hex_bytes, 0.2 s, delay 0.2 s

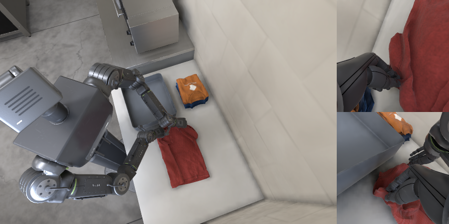R -124 1176 359, -11 99 9, 85 5 52, 1, tips 12 29 106, 19 43 106, 3 43 107, -11 39 102, -24 40 92. L 30 1184 408, 1 97 26, -100 -1 8, 0, tips 13 -33 106, 19 -43 106, 2 -40 105, -10 -38 102, -23 -40 92. Base. Camera 1208, -5 92 40, 100 5 0

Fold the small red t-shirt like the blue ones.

800800800800800800FFF800800800800800800800800800800800800800800800800800800800800800FFF800800800800800800800800800800800800800800800800800800
